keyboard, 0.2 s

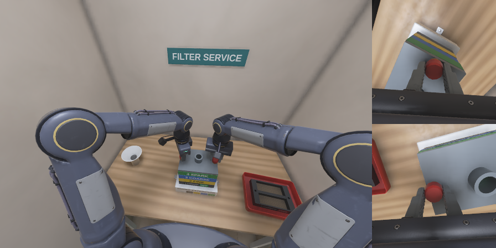R 145 527 353, 0 100 1, -96 0 26, 30. L -19 526 371, 0 100 0, -30 0 95, 30. Base. Camera 1539, 0 65 76, 100 0 0

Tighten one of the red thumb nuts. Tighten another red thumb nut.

R> a1 e26 x6 L> d1 s1 e26 x5
